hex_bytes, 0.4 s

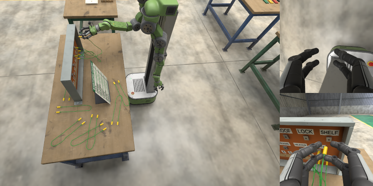R -464 995 1168, -91 29 -28, -29 0 96, 21, tips 18 -19 146, 18 18 146, -18 0 137, -18 -16 146. L 359 1542 944, 29 96 -7, -95 27 -14, 40, tips 18 28 147, 18 -28 147, -18 -28 147, -18 28 147. Base. Camera 2112, 7 87 49, 100 -8 0

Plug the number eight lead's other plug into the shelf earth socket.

7F47FA804800800800D4F800800800800800800800800800800800800800800800800800800AE1800800800800800800800800800800800800800800800
